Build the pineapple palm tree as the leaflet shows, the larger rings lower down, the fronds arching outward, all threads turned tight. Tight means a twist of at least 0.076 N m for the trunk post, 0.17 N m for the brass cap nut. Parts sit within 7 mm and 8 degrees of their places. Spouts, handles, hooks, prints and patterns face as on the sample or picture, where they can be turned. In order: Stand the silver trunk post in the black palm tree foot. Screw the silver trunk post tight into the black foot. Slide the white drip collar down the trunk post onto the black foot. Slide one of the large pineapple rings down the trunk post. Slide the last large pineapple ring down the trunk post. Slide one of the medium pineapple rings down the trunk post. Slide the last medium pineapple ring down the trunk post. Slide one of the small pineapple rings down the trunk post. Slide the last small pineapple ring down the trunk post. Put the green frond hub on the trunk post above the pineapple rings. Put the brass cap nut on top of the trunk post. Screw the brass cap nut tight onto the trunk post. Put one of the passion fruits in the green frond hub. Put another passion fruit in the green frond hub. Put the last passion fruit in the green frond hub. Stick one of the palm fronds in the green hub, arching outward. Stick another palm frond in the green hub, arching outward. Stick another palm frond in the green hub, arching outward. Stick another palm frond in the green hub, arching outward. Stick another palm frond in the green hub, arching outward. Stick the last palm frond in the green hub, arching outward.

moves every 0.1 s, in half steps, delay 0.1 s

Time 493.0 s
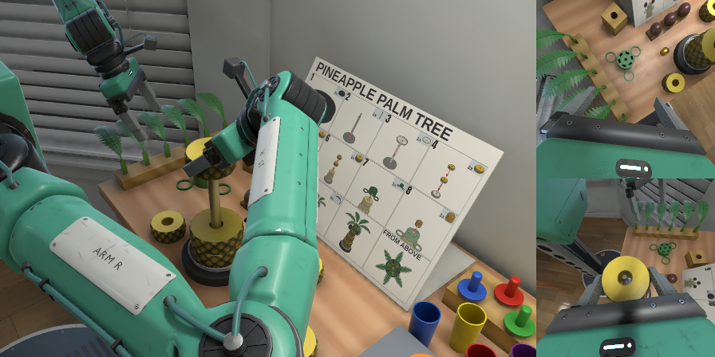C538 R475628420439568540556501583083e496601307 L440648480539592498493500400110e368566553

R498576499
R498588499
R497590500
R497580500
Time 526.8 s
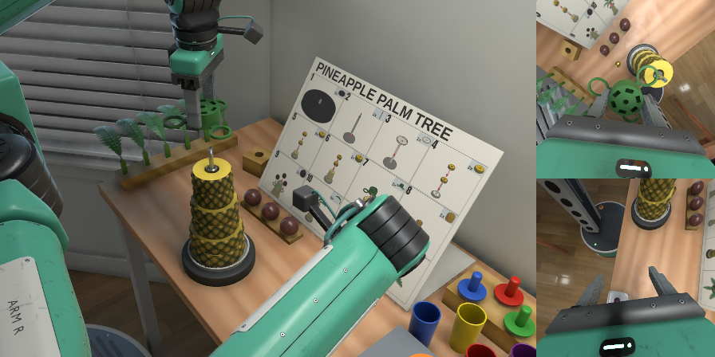C538 R509648364456585529556500583083e467607282 L474616435499600501473500404058e418563510

L493496435
L492504448500502500500
L492504467
L493500486
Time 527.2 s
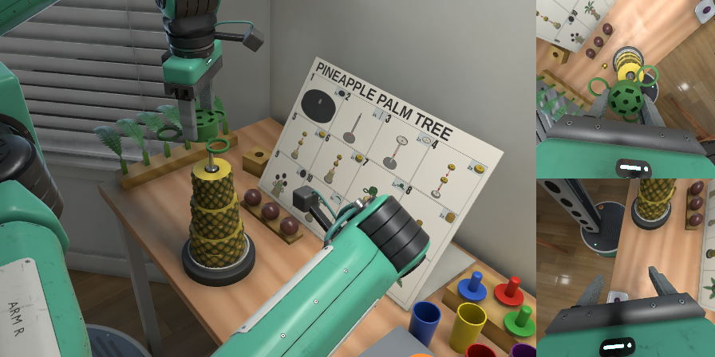C538 R509647364456585529556500583083e467607282 L474614421499600500470500405058e422562499

hold
hold
L497498500
L506502500
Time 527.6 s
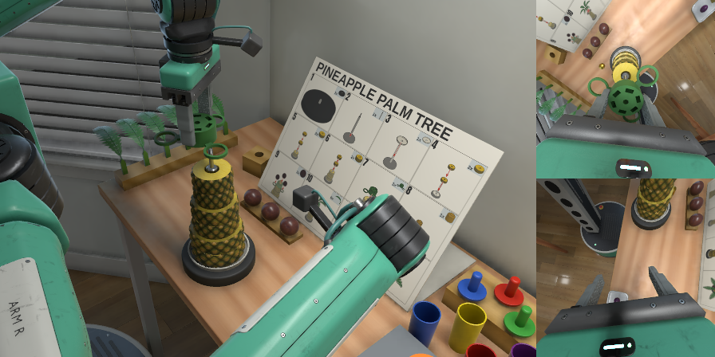C538 R509647364456585529556500583083e467607282 L474614419499600500470500405058e423562498

L518508497
L521512497
L514514499e506506490
L504512501
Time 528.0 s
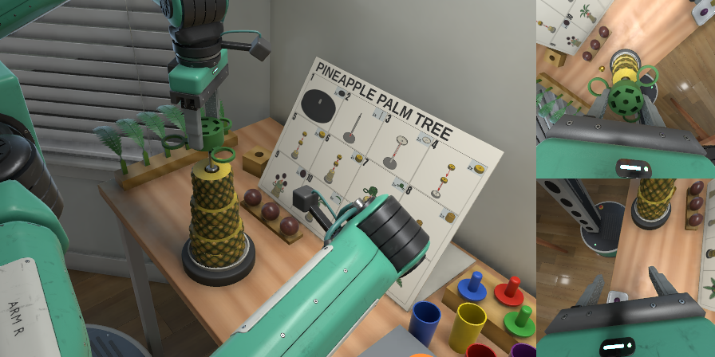C538 R509647364456585529556500583083e467607282 L477616418499600500470500405058e424564496

L497510500
L496512499
L497514500
L497520500
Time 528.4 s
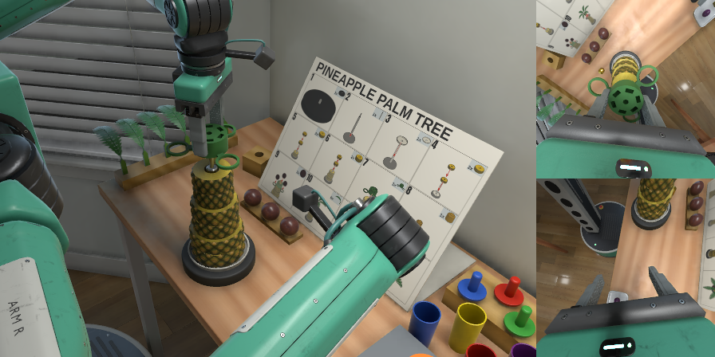C538 R509647364456585529556500583083e467607282 L478620418499600500470500405058e425564496

L496532502
L496534502
L497528500e504510498
L497516500
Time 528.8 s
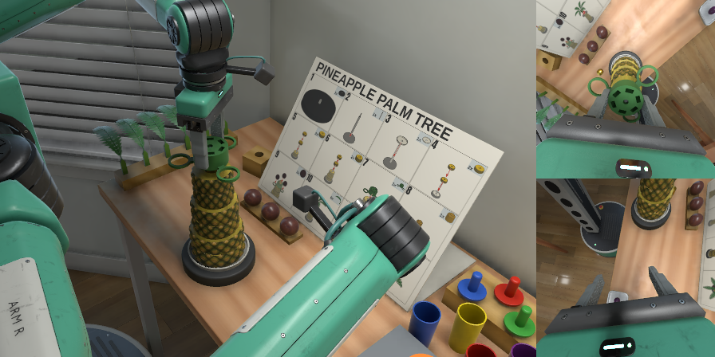C538 R509647364456585529556500583083e467607282 L478626418499600500470500405058e426568497

L496506499
hold
hold
hold
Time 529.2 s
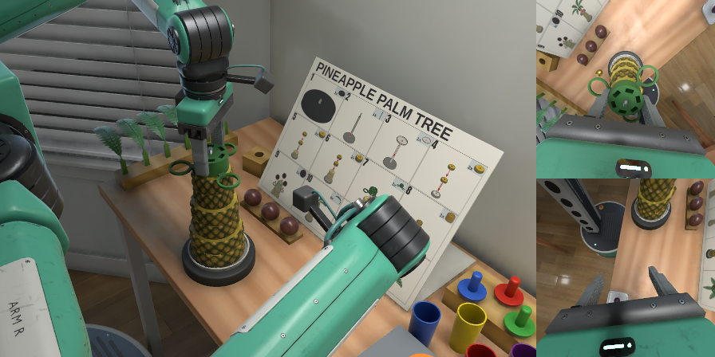C538 R509647364456585529556500583083e467607282 L478629418499600500470500405058e426568496

L497498500500500500513
hold
hold
hold
L497486500
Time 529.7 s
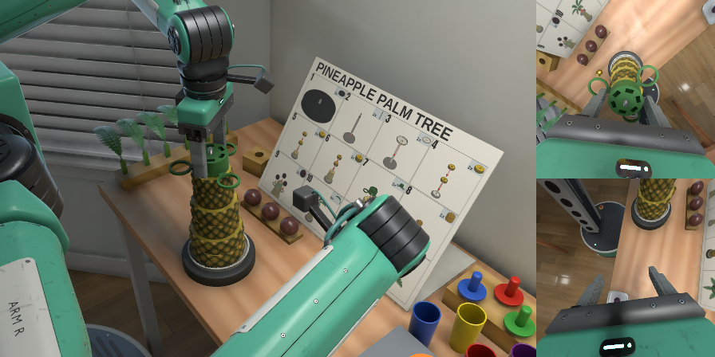C538 R509647364456585529556500583083e467607282 L478629418499600500470500405071e426568496

L497468500
L502454501
L507448504500498500500
L525460511500490500500e498484485
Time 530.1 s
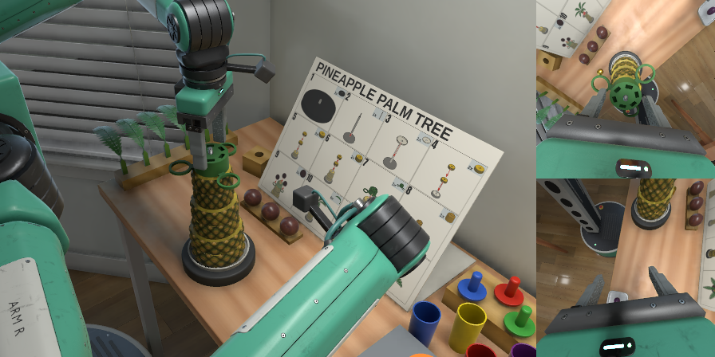C538 R509647364456585529556500583083e467607282 L478623418499600500470500405071e426566496

L548482524502482501500
L562510538500472503494
L557540553500460503500
L540564564502452504494e508534515
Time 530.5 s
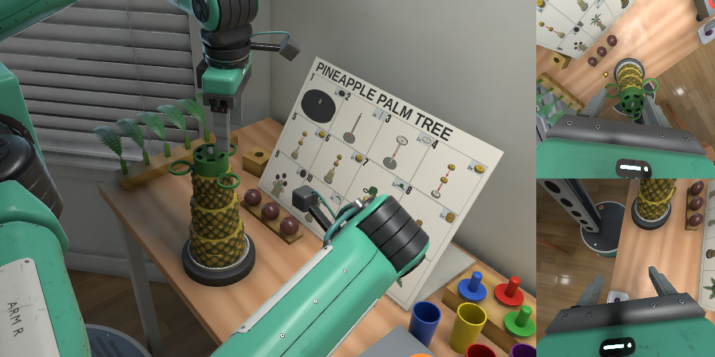C538 R509647364456585529556500583083e467607282 L488619423497600500483500401065e426566493

L518578564500448506500e502532528
L497586558499442504494e498534541
L480588557499440504500e492534552
L468588552498440506494e487534555
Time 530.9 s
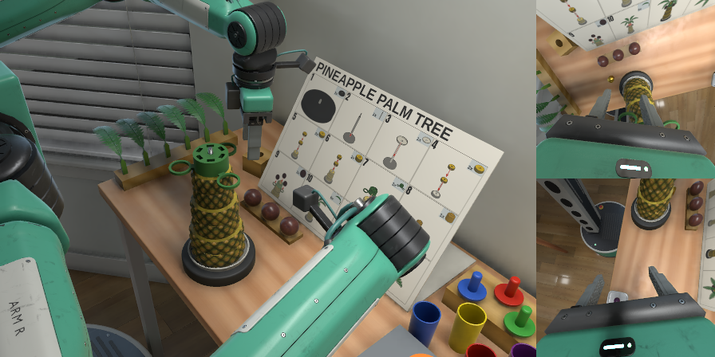C538 R509647364456585529556500583083e467607282 L494636436494600499523500403053e427573500

L463588545498440506500e485536553
L460588531496444505494e487534545
L458590511496448505500e492532530
L460586497497456503496e498532517
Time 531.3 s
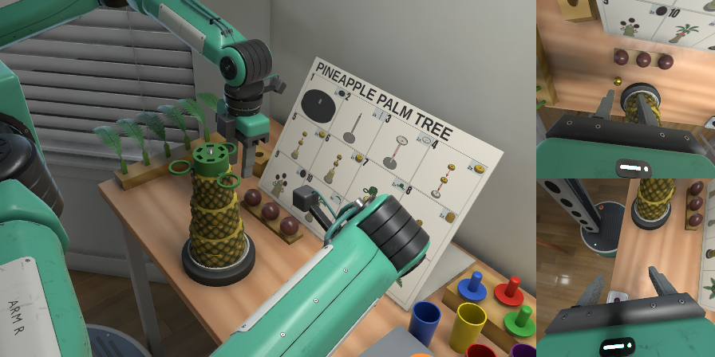C538 R509647364456585529556500583083e466607282 L487656446491599493562500422041e423580512

L467574492499466502500e501532511
L474560496499474502500e502526507
L479548500499482502500
L484530500499490502500
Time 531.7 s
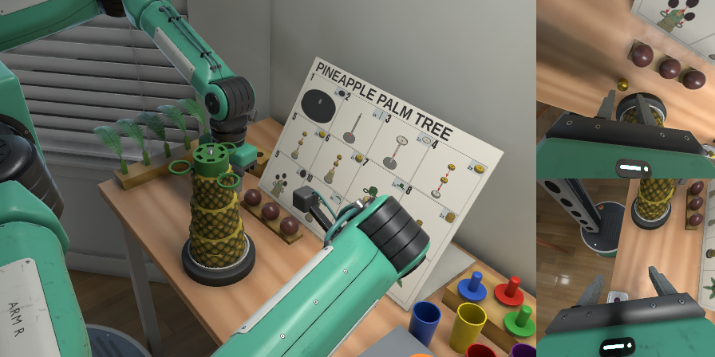C538 R509647364456585529556500583083e466607282 L480673445492599490582501442037e423586515

L493512499
hold
hold
L497498500
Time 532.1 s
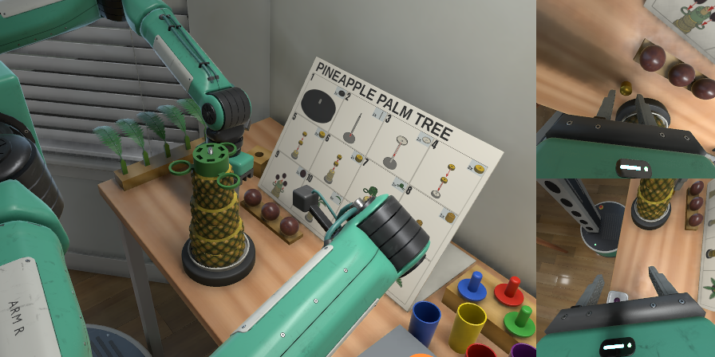C538 R509647364456585529556500583083e466607282 L478677445491599489584501446037e423589516

L497506500
L497522500
L497532500
L497532500
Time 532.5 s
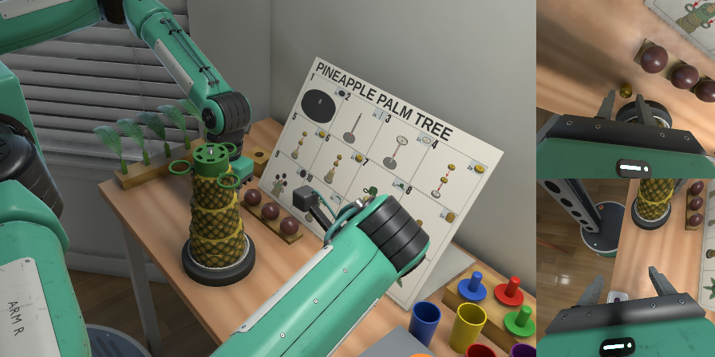C538 R509647364456585529556500583083e466607282 L478680445491599489584501446037e423590516

L497524500e504512495
L497512500
L497502500500498497478
L497500500
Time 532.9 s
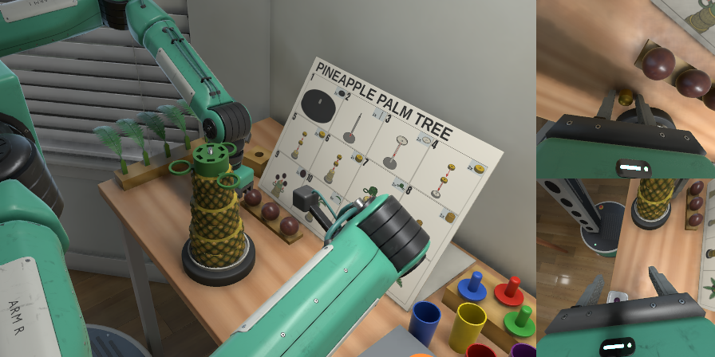C538 R509647364456585529556500583083e466607282 L478685445492599489584501446037e424593515

L499498502500500500500
hold
hold
hold
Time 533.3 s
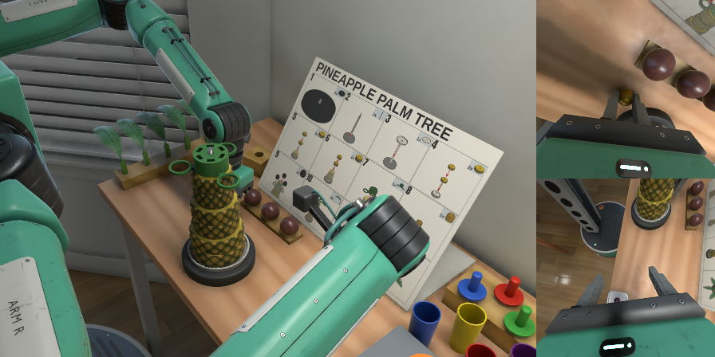C538 R509647364456585529556500583083e466607282 L478685445492599488584501446024e424593516

L497488500
L497472500500498500500
L497448503500486500500
L500422506500470500500e486448507
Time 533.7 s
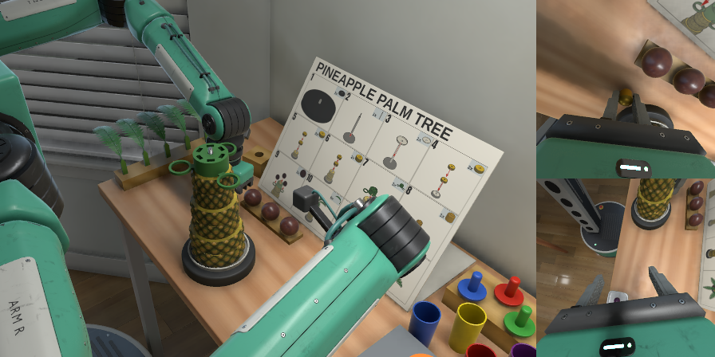C538 R509647364456585529556500583083e466607282 L478681445492599488585501448024e424592516

L500406506500456500500e481432507
L499404504500444500500e478432507
L499410502500438500500e476432503
L500414497500436500500e478434494
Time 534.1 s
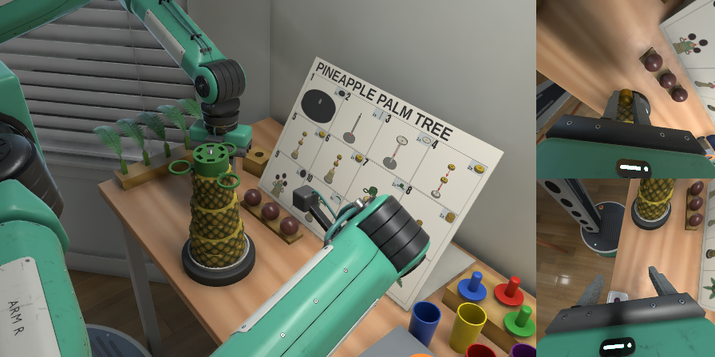C538 R509647364456585529556500583083e466607282 L479662447497599487598500482024e419578518

L499416489500436500500e481434486
L501420477500438500500e486436474
L498424475499438502500e487438470
L492424479499436502500e480434472
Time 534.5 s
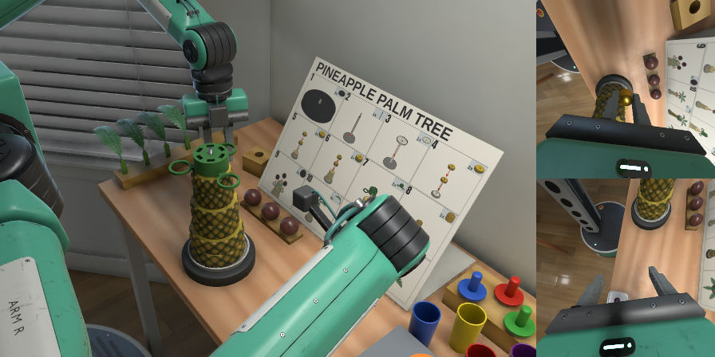C538 R509647364456585529556500583083e466607282 L479644443504599487596500529024e415563515

L487420481500436500500e472428468
L484414476500436500500e471428461
L492418458500438500500e479434445
L504432437500442500500e495446424
